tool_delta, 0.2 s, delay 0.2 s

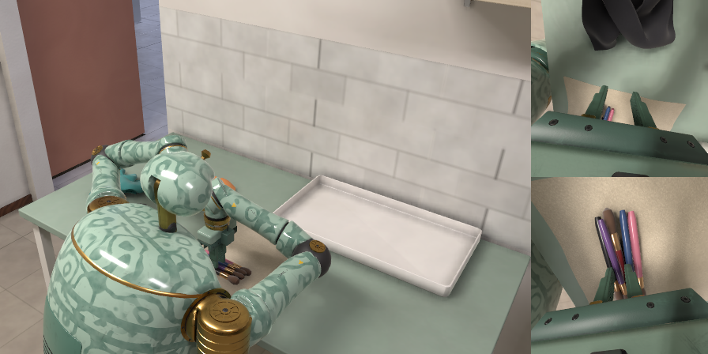R -106 937 1162, -1 100 0, 57 0 82, 19. L -231 881 1288, 0 100 1, 56 0 83, 41. Base. Camera 972, 1 50 87, 100 -2 0

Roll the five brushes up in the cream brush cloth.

R492500464500500500505 L498500500500500501497 B500500500
